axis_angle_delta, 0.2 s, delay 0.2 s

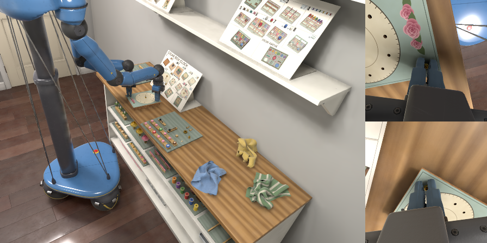R 541 -20 845, 1 0 -100, -61 -79 0, 8. L 361 68 845, 0 0 -100, -97 26 0, 8. Base. Camera 120 -1501 1862, 31 73 -61, 94 -32 10

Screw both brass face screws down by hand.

right position: 0.0 0.1 0.0; rotation: 0.01 0.00 -1.00 48.3; gripper: 0.0
left position: 0.0 0.0 -0.1; rotation: 0.00 0.00 -1.00 48.1; gripper: 0.0
base: 0.0 0.0 0.0
